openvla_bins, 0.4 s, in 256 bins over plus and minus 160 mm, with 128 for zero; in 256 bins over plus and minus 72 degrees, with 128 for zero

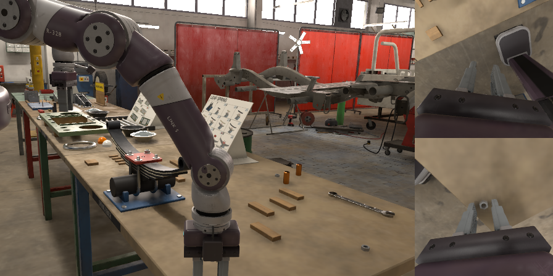R 5 272 657, -2 98 20, 100 1 6, 32. L -485 -105 1245, -3 98 20, -3 20 -98, 32. Base. Camera 425, 2 -98 -20

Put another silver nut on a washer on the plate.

128 137 130 128 128 128 88 128 128 128 128 128 128 86 128 128 128
